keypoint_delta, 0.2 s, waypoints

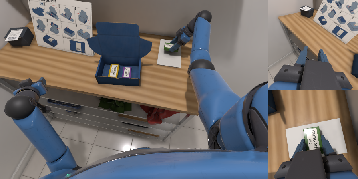R 245 580 677, -47 88 11, 21 -1 98, 54. L -445 499 341, -39 50 77, 89 0 45, 40. Base. Camera 638, 0 85 52, 100 0 0

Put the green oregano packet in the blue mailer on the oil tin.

R506483467477486520486486508 L500500499 B500500500
